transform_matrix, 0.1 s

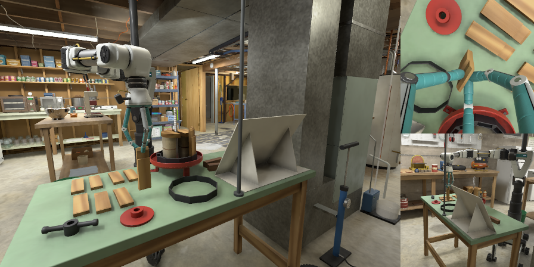R 564 -573 174, 0 0 -100, -89 45 0, 3, tips 0 -11 198, 4 5 198, -4 5 197. Base. Camera 1053 -1045 342, -47 86 -18, 88 48 -1
matrix: -0.446 -0.895 0.001 0.564 -0.895 0.446 -0.005 -0.573 0.004 -0.003 -1.000 0.174; gripper: 0.003; thumb: 0.000 -0.011 0.198; index: 0.004 0.005 0.198; middle: -0.004 0.005 0.197
base: 0.000 0.000 0.000

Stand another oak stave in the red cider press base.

matrix: -0.454 -0.891 -0.001 0.570 -0.891 0.454 0.016 -0.554 -0.014 0.008 -1.000 0.183; gripper: 0.017; thumb: 0.000 0.008 0.191; index: -0.016 -0.009 0.187; middle: 0.015 -0.009 0.187
